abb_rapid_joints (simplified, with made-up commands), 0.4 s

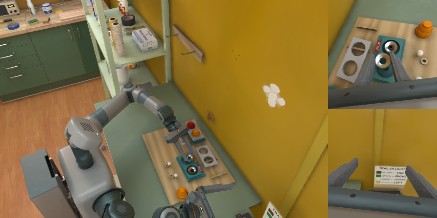R joints 64 113 -17 142 76 -67 -117, 421 -497 1231, 93 -22 -29, -25 -97 -5, 128. L joints 87 32 -77 119 -94 60 9, 532 -60 931, 13 -65 -75, -98 -19 0, 38. Torso joints 561. Base. Camera 27 -756 2064, 35 65 -68, 85 -52 -5
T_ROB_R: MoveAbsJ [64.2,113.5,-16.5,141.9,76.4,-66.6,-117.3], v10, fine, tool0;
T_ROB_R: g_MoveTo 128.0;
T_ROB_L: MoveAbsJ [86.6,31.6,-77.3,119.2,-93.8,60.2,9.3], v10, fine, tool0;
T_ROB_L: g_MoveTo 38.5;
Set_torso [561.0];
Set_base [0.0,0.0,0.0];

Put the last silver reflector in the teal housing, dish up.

T_ROB_R: MoveAbsJ [64.2,113.5,-16.7,141.9,76.2,-66.6,-117.2], v10, fine, tool0;
T_ROB_L: MoveAbsJ [86.1,33.7,-78.1,120.9,-93.3,59.2,8.0], v50, fine, tool0;
T_ROB_L: g_MoveTo 32.6;
Set_base [0.0,0.1,0.0];
